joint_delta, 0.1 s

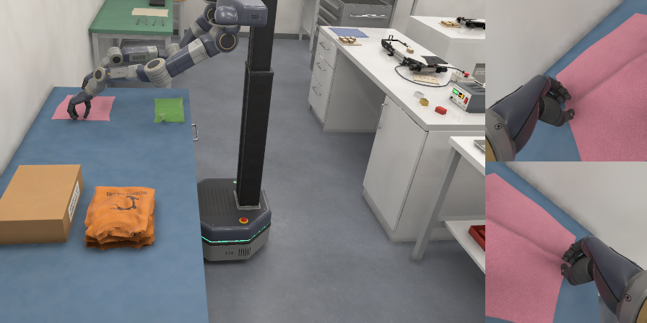R joints 9 44 -31 50 6 -52 23, 689 -164 815, 5 0 -100, 100 -7 5, 2, tips 16 45 119, 21 59 123, 4 64 123, -12 63 122, -28 65 109. L joints 9 64 -85 39 42 -40 43, 705 83 816, 5 -1 -100, -100 7 -5, 22, tips 15 -29 124, 21 -66 125, 4 -68 125, -12 -65 122, -28 -67 109. Torso joints 611. Base. Camera 296 1975 1727, -16 -84 -52, -99 14 7

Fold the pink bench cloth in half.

R500500500500500500500514t499491504i500506502m500503501r500499500l500499500 L500500500500500500500487t501493498i500503499m500502499r500503500l500503500
